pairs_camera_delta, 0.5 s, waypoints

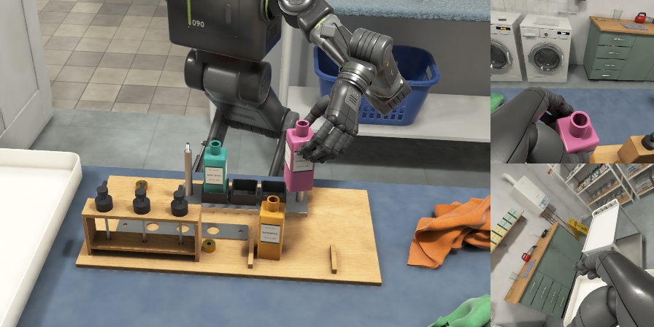R -419 -436 1258, 15 72 -68, -98 19 -2, 96, tips 15 -12 123, 21 106 124, 4 106 125, -13 107 122, -28 104 102. L 107 -40 1177, -69 64 35, -13 -58 80, 42, tips 15 -17 124, 21 -75 126, 4 -75 125, -13 -74 122, -28 -70 109. Base. Camera 933, 3 -81 -59

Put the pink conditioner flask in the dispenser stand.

R: position x=+0 y=-1 z=+1 rotation rx=-0.1 ry=+0.0 rz=+0.0 | L: position x=-72 y=-36 z=+97 rotation rx=-0.2 ry=+7.3 rz=+6.1 grip=-15 thumb thumb_x=+2 thumb_y=-27 thumb_z=-7 index index_x=+0 index_y=+17 index_z=-4 middle middle_x=+1 middle_y=+9 middle_z=-2 ring ring_x=+0 ring_y=+2 ring_z=+0 little little_x=+0 little_y=+0 little_z=+0 | base forward=+0 left=+0 turn_left=+0.0
